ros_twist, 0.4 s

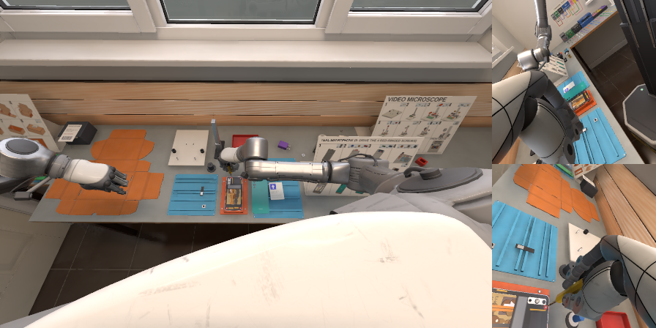R 504 -69 126, 4 0 -100, 66 75 3, 4, tips 17 38 134, 26 58 135, 8 58 135, -11 38 70. L 451 300 273, -6 -17 -98, 31 94 -17, 0, tips 23 -48 87, 19 -52 135, 6 -47 80, -11 -44 71. Base. Head -18 60. Camera 119 -19 829, 47 -16 -87, -31 -95 0

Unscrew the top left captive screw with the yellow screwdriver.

right_twist: {linear: {x: 0.002, y: 0.000, z: -0.020}, angular: {x: 0.01, y: -0.02, z: 0.00}}
right_gripper: {position: 0.000}
right_thumb: {thumb_x: 0.000, thumb_y: 0.000, thumb_z: 0.000}
right_index: {index_x: 0.000, index_y: 0.000, index_z: 0.000}
right_middle: {middle_x: 0.000, middle_y: 0.000, middle_z: 0.000}
right_ring: {ring_x: 0.000, ring_y: 0.000, ring_z: 0.000}
left_twist: {linear: {x: 0.000, y: 0.000, z: 0.000}, angular: {x: 0.00, y: 0.00, z: 0.00}}
left_gripper: {position: 0.000}
left_thumb: {thumb_x: 0.000, thumb_y: 0.000, thumb_z: 0.000}
left_index: {index_x: 0.000, index_y: 0.000, index_z: 0.000}
left_middle: {middle_x: 0.000, middle_y: 0.000, middle_z: 0.000}
left_ring: {ring_x: 0.000, ring_y: 0.000, ring_z: 0.000}
cmd_vel: {linear: {x: 0.000, y: 0.000}, angular: {z: 0.000}}
head: {pan: 0.00, tilt: 0.00}
